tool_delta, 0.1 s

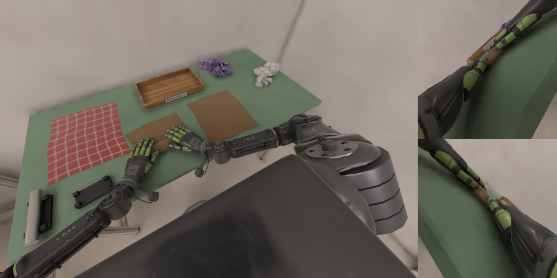R -120 578 310, -40 88 25, -75 -47 46, 30, tips 56 104 74, 27 144 96, 4 154 102, -18 145 97, -40 123 85. L -254 578 235, 1 88 47, -3 47 -88, 29, tips 56 -104 75, 27 -143 97, 5 -153 102, -18 -145 97, -40 -123 85. Base. Head -28 58. Camera 1389, 0 85 53, 100 0 0

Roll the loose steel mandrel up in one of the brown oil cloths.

R503495498501500500499t499501501i500500500m500499501r500500500l500500500 L503506499499500500499t500500500i500502502m500500500r500500500l500501501 B500500500
